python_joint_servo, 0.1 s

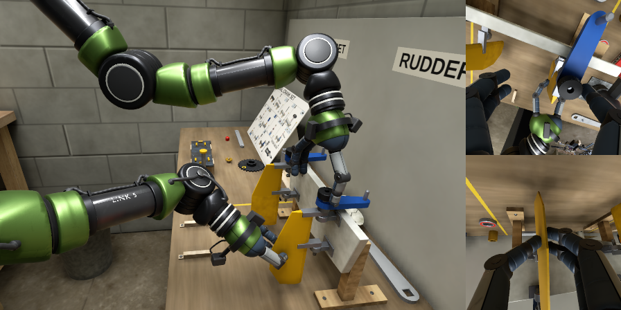R joints -39 12 67 -61 -70 -29, 608 28 106, 72 18 -67, -24 97 1, 1, tips 0 -10 145, 12 10 146, -12 8 147. L joints -9 35 69 34 -87 118, 679 66 252, -2 5 -100, 25 -97 -5, 95, tips 0 59 145, 12 -53 146, -12 -53 147. Torso joints 777. Base. Camera 440 -391 539, 13 89 -43, 99 -14 3
right.servo_j([-0.673, 0.209, 1.167, -1.063, -1.218, -0.497])
right.gripper.move(0.001)
right.move_thumb(0.000, -0.010, 0.145)
right.move_index(0.012, 0.010, 0.146)
right.move_middle(-0.012, 0.008, 0.147)
left.servo_j([-0.165, 0.615, 1.198, 0.586, -1.523, 2.054])
left.gripper.move(0.095)
left.move_thumb(0.000, 0.059, 0.145)
left.move_index(0.012, -0.053, 0.146)
left.move_middle(-0.012, -0.053, 0.147)
torso.move(0.777)
base.move(0.000, 0.000, 0.000)

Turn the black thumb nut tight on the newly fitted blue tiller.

right.servo_j([-0.675, 0.209, 1.168, -1.064, -1.219, -0.498])
right.gripper.move(0.000)
right.move_thumb(0.000, 0.005, 0.138)
right.move_index(0.012, -0.003, 0.141)
right.move_middle(-0.012, -0.005, 0.141)
left.servo_j([-0.165, 0.592, 1.237, 0.584, -1.536, 2.063])
left.gripper.move(0.080)
left.move_thumb(0.000, 0.052, 0.146)
